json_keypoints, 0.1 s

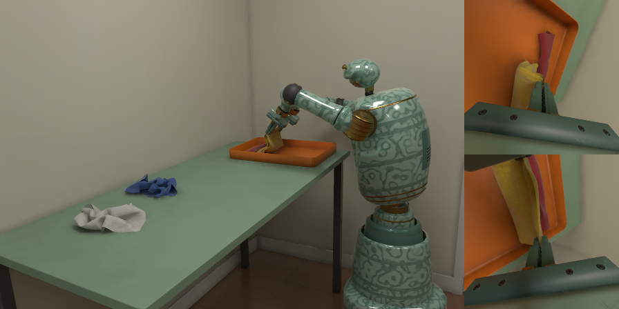R 647 -157 117, 60 -2 -80, 80 0 60, 3. L 649 -23 124, 60 0 -80, 80 0 60, 3. Base. Camera -319 1911 548, 51 -82 -24, -85 -52 -5
{"right": {"points": [574.7, -154.8, 212.5, 637.8, -157.2, 109.8, 656.3, -157.2, 123.8]}, "left": {"points": [577.1, -22.6, 220.0, 658.6, -22.6, 131.2, 640.3, -22.7, 117.4]}, "base": [0.0, 0.0, 0.000]}

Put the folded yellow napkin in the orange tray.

{"right": {"points": [550.7, -154.6, 191.8, 614.0, -156.9, 89.1, 634.4, -156.9, 104.9]}, "left": {"points": [553.2, -22.4, 199.4, 636.4, -22.4, 112.1, 616.8, -22.4, 96.9]}}
